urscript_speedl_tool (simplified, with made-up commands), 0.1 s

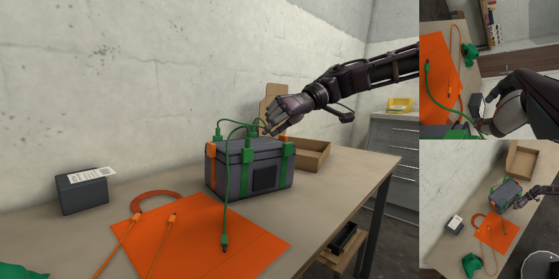R 148 93 494, -57 76 31, -70 -25 -67, 16, tips 13 19 105, 13 59 105, 5 36 62, -9 33 55, -18 33 50. Base. Camera 314, 0 22 97, 100 -1 0

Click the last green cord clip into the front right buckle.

speedl(in_tool([0.070, 0.053, 0.049, 0.18, 0.78, 0.69]), a=5)
rq_move(205)
set_thumb([0.000, 0.000, 0.000])
set_index([0.000, 0.000, 0.000])
set_middle([0.000, 0.000, 0.000])
set_ring([0.000, 0.000, 0.000])
set_little([0.000, 0.000, 0.000])
set_base([0.000, 0.000, 0.00])
